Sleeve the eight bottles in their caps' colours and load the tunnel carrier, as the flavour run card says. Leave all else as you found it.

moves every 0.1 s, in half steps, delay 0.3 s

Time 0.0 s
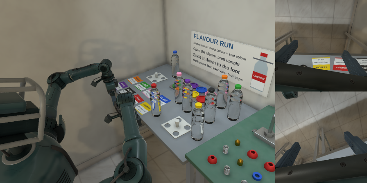C532 R473661404500600501471499596110e480618329 L442660486500600500470500596110e370622490

hold
B502502500
B508506499
B516511498
B524516498
B532521497
B538526496
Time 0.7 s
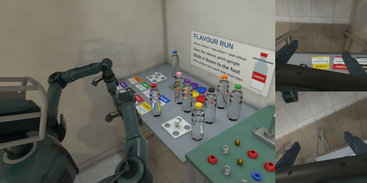C532 R475661407500600501471499596110e482618332 L445660488500600500471500596110e373622494

B543530496
B547532496
B550534495
B551535494
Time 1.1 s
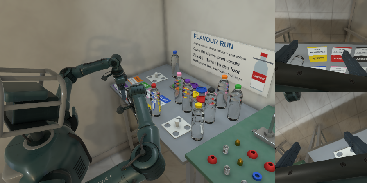C532 R488661421500600501472499596110e494618346 L459660503500600500472500596110e386622509

B551535495
B550534495
B548533495
B545531495
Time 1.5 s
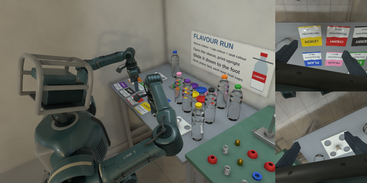C532 R506661440500600501474499596110e511618366 L478660523500600500473500596110e406622530

B541528496
B535524497
B528519498
B520514498
